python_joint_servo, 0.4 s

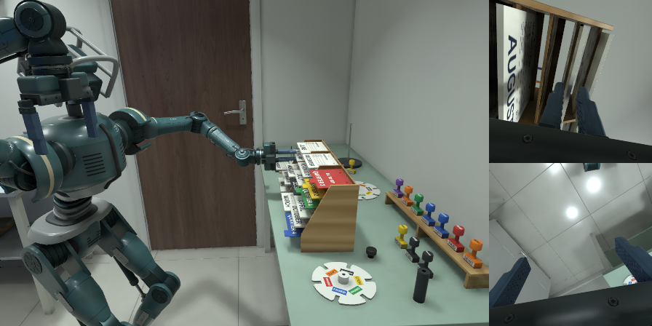R joints -8 136 37 88 -42 109 -154, 356 -323 447, 0 0 -100, 0 100 0, 110. L joints 82 67 -105 93 -27 -49 31, 643 459 183, 96 29 2, -2 0 100, 17. Torso joints 323. Base. Camera 878 -765 594, -33 88 -33, 94 33 -4
right.servo_j([-0.145, 2.380, 0.650, 1.543, -0.729, 1.894, -2.685])
right.gripper.move(0.110)
left.servo_j([1.427, 1.166, -1.825, 1.617, -0.464, -0.853, 0.539])
left.gripper.move(0.017)
torso.move(0.323)
base.move(0.000, 0.000, 0.000)

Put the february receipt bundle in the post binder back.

left.servo_j([1.425, 1.143, -1.817, 1.570, -0.464, -0.828, 0.546])
